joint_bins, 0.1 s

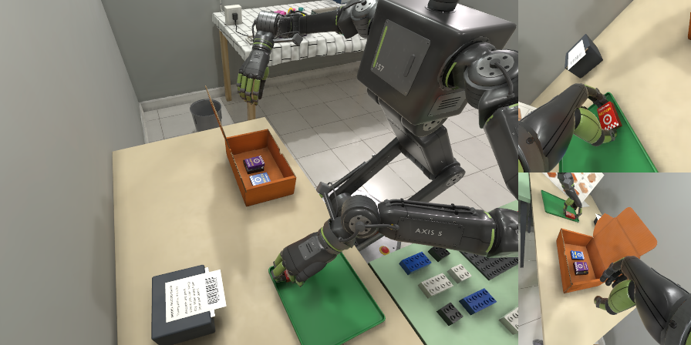R joints 49 60 -42 123 76 -64 4, 436 -170 954, 9 11 -99, 65 75 14, 30, tips 15 24 125, 21 69 125, 4 69 126, -12 70 122, -27 72 109. L joints 50 65 -67 102 45 -52 45, 514 332 800, 0 1 -100, -100 2 0, 49, tips 15 -14 124, 23 -78 125, 7 -79 125, -9 -40 60, -21 -40 54. Torso joints 383. Base. Camera 683 554 1415, -23 -65 -73, -94 33 1

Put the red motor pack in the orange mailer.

128 128 128 128 128 128 128 80 128 128 128 128 128 128 128 128 128 128 128 128 128 128 128 131 129 129 131 130 124 128 91 128 128 128 128 128 128 128 128 128 127 128 127 128 128 127 128 128 128 128
